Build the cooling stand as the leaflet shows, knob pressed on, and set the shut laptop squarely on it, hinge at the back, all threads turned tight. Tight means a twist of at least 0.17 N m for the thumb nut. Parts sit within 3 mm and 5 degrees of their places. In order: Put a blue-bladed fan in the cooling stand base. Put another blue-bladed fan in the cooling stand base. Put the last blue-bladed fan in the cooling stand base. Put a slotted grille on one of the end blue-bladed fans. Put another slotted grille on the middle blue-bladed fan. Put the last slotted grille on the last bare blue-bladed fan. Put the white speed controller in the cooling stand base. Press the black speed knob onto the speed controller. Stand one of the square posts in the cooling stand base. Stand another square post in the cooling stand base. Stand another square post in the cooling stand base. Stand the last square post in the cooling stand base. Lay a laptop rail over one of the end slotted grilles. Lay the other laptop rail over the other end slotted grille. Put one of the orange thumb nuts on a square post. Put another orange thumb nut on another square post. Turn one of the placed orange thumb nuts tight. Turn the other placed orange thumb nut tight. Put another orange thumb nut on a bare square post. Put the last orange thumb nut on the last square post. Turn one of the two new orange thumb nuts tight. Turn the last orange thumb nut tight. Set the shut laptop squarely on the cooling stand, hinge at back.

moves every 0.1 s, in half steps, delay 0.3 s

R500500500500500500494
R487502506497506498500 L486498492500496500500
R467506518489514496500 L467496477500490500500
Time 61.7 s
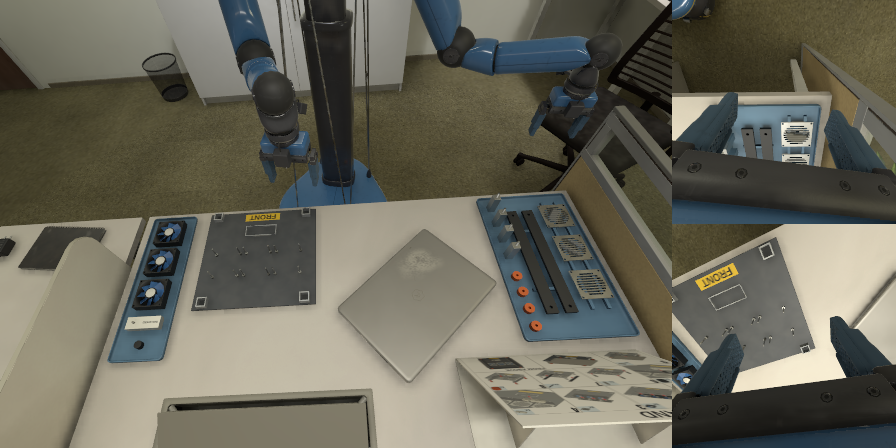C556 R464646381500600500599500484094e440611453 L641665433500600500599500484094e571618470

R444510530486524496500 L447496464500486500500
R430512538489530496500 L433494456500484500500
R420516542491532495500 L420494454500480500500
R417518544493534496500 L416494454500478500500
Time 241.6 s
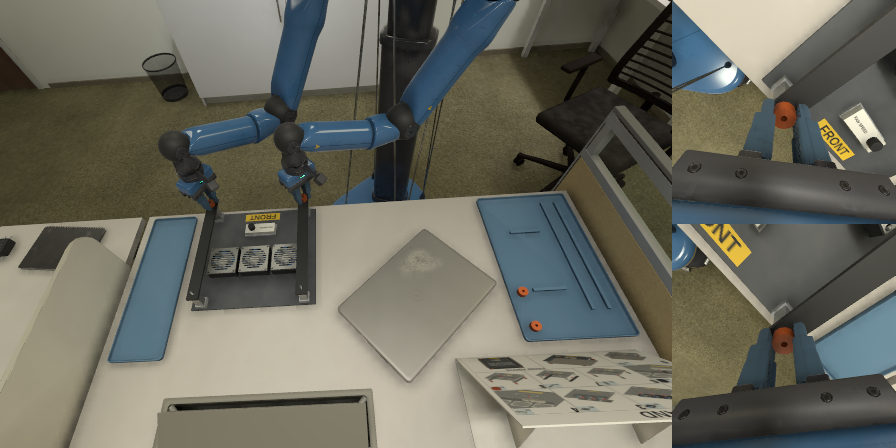C556 R392691400500600500447500415023e448650454 L462691402500600500419500442023e535647431

R498502499499608502500 L500500500499608502500
R500502500499608502500 L500500500499608502500
R500502500499608502500 L498500499500608500500
R500502500500600500500 L498500499500600500500
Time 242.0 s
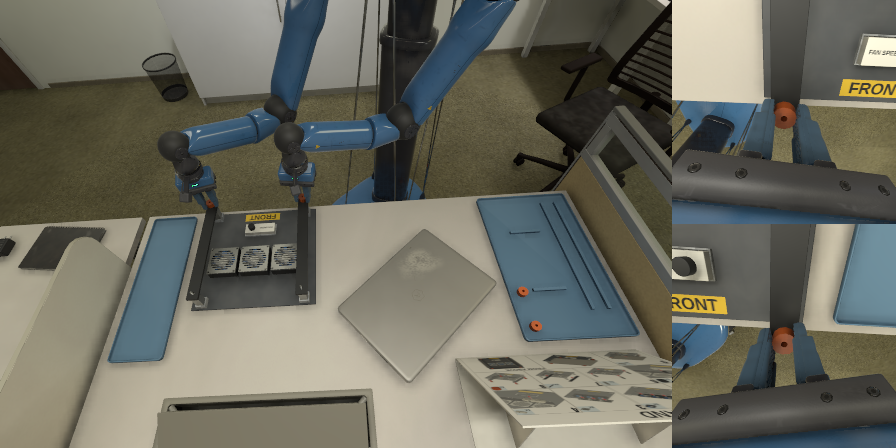C556 R392691400501600500402501482023e447650453 L462691402500600500402500520023e535647431

R500502500500560500500 L500500500499560502500
R500502500500520500500 L500500500499520502500
hold
hold
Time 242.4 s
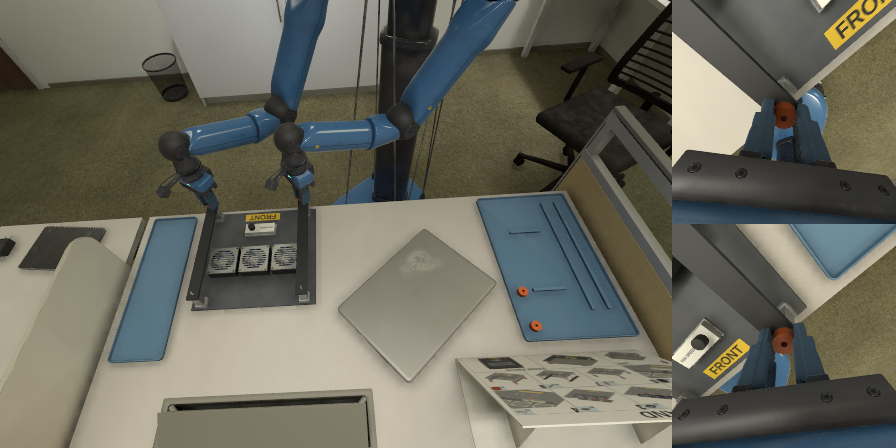C556 R392691400500600500416500554023e448650454 L462691402500600501443500582023e535647431

R500502500500500500510 L498500499500500500510
R500502500500500500508 L498500499500500500508
R500502500500498500500
L500500500500500500500
hold
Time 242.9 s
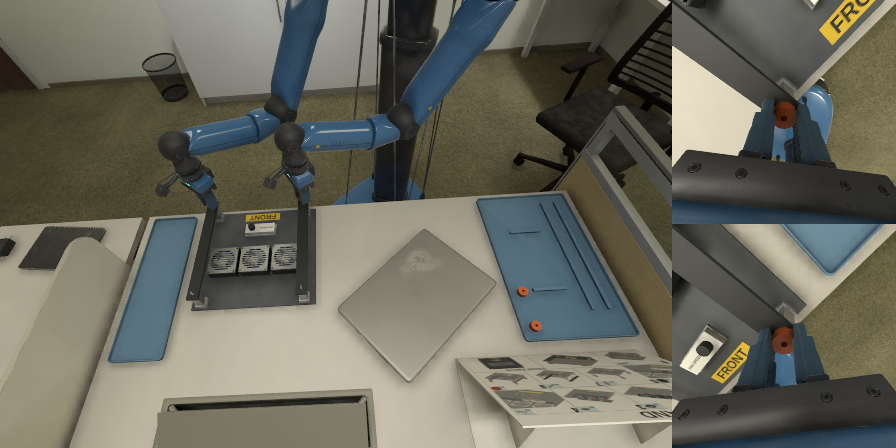C556 R392691400500600500419500558023e448650454 L462691402500600500446500584023e535647431

hold
hold
hold
R500498500500492500500 L500500500500494500500
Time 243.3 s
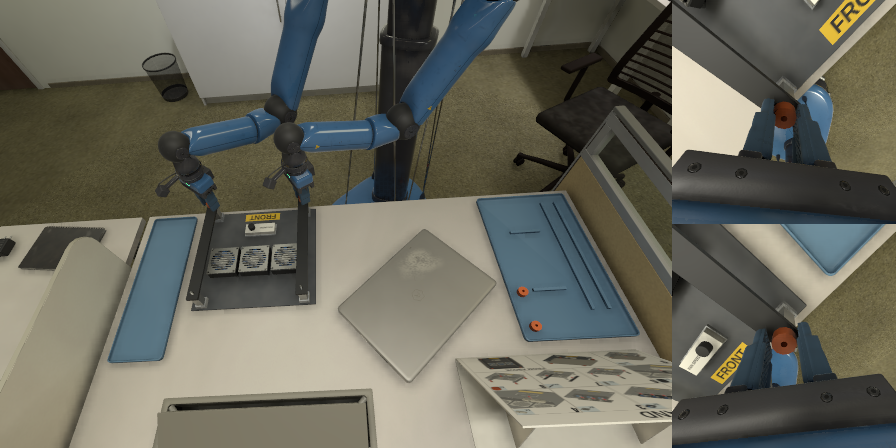C556 R392691400500600500418500558031e448650454 L462691402500600501446500584023e535647431

R500498500500456500500 L500500500500456500500
R500498500500418500500 L500500500500416500500
R500500500500402500500 L500500500500400500500
R500500500500398500500 L500498500500398500500
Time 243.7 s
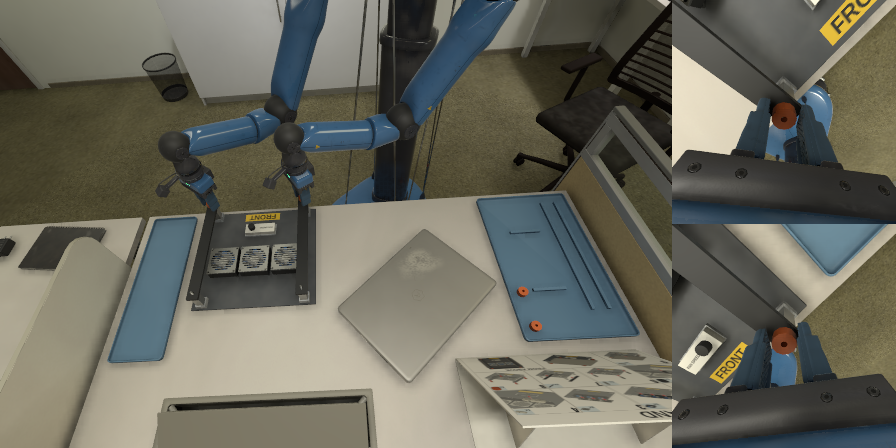C556 R392691400500600500417500555031e448650454 L462691402500600500444500583031e535647431

R500498500500398500500 L500498500500396500500
R500498500500398500500 L502500501500396500500
R500498500500398500500 L502500501500398500500
R502500501500398500500 L500498500500398500500
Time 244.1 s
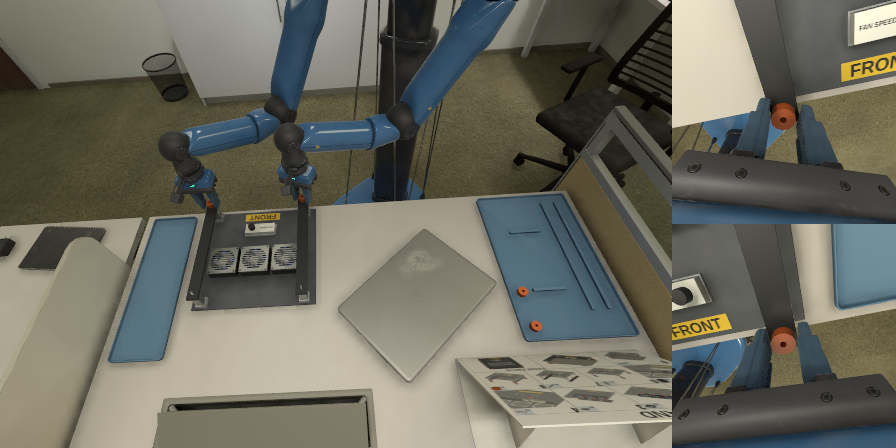C556 R392691399500600500401500489031e448650454 L462691402500600500404500527031e535647431

R502500501500398500500 L500498500500396500500
R500500500500398500500 L500498500500396500500
R500498500500398500500 L500500500500398500500
R500498500500398500500 L500500500500398500500
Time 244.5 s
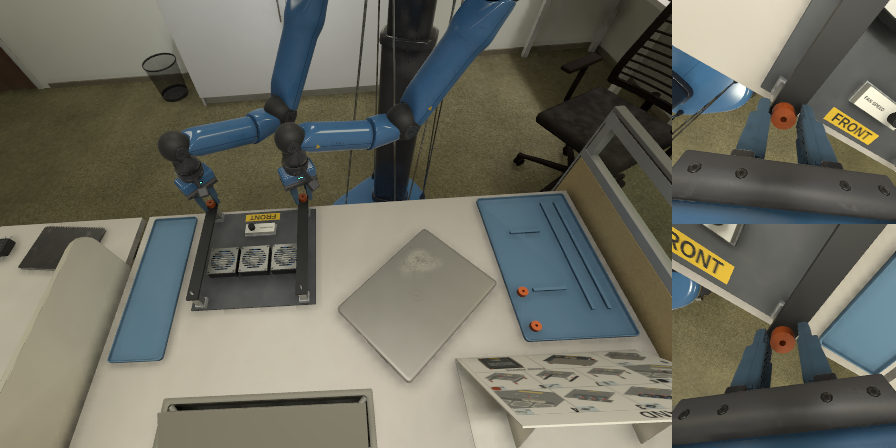C556 R392691400500600500438500422031e448650454 L462691402499600500414499450031e535647432

R500500500501398498500 L500498500500396500500
R499500502501398498500 L500498500500396500500
R499498502500398500500 L500500500500398500500
R502498501500398500500 L502500501500398500500
